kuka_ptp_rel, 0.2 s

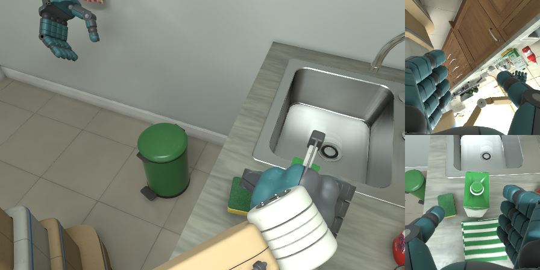R joints 46 36 64 61 -81 50, 746 -319 1031, 49 45 -75, 66 -75 -2, 100, tips 0 -64 181, 43 62 184, 14 62 184, -14 62 184, -43 62 184. L joints 5 65 77 -62 89 -34, 436 443 970, 15 -79 -60, 89 -16 43, 89, tips 0 58 181, 43 -56 184, 14 -56 184, -14 -56 184, -43 -56 184. Torso joints 554. Camera 477 -531 1550, 24 60 -76, 93 -38 0

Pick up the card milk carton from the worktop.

R: PTP_REL {A1 -0.13, A2 -0.20, A3 0.00, A4 -1.24, A5 0.39, A6 0.62}
R: GRIP(100.9)
L: PTP_REL {A1 -0.87, A2 -0.20, A3 0.16, A4 0.81, A5 -1.23, A6 0.78}
L: GRIP(90.3)
